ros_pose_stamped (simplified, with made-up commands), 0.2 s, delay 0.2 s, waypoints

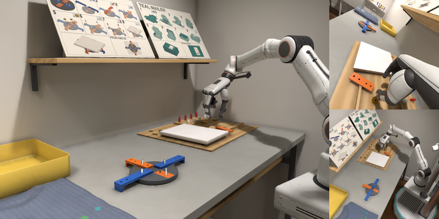R 694 -71 92, 0 1 -100, 18 98 2, 28, tips 22 32 176, 21 101 178, 9 62 105, -14 57 94, -31 55 84. Base. Camera -263 913 358, 81 -56 -18, -57 -82 0
pose: {position: {x: 0.6937, y: -0.0710, z: 0.0921}, orientation: {x: 0.091, y: 0.996, z: 0.008, w: 0.001}}
gripper: {position: 0.0280}
thumb: {thumb_x: 0.0215, thumb_y: 0.0323, thumb_z: 0.1761}
index: {index_x: 0.0215, index_y: 0.1014, index_z: 0.1777}
middle: {middle_x: 0.0091, middle_y: 0.0618, middle_z: 0.1052}
ring: {ring_x: -0.0139, ring_y: 0.0574, ring_z: 0.0936}
little: {little_x: -0.0305, little_y: 0.0555, little_z: 0.0844}
base: {forward: 0.0000, left: 0.0000, turn_left: 0.000}

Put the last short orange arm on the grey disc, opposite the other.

pose: {position: {x: 0.6950, y: -0.0750, z: 0.0759}, orientation: {x: 0.079, y: 0.997, z: 0.002, w: -0.001}}
thumb: {thumb_x: 0.0216, thumb_y: 0.0321, thumb_z: 0.1762}
index: {index_x: 0.0213, index_y: 0.1014, index_z: 0.1777}
middle: {middle_x: 0.0087, middle_y: 0.0614, middle_z: 0.1049}
ring: {ring_x: -0.0140, ring_y: 0.0575, ring_z: 0.0930}
little: {little_x: -0.0303, little_y: 0.0554, little_z: 0.0843}
base: {forward: -0.0002, left: 0.0004, turn_left: 0.000}
